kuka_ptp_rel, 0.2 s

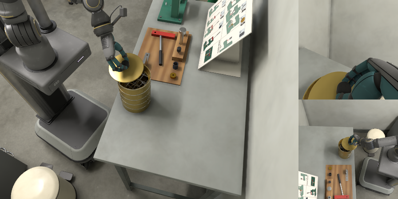R joints 38 -10 60 122 139 -44 -49, 472 82 240, 48 24 -84, 34 -94 -7, 20, tips 12 21 104, 17 54 106, 3 55 105. Torso joints 525. Base. Camera 836 -308 882, -29 42 -86, 84 54 -2

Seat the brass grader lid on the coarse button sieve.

PTP_REL {A1 -0.09, A2 6.79, A3 1.91, A4 -2.50, A5 -5.80, A6 -2.49, A7 4.07}
GRIP(5.3)
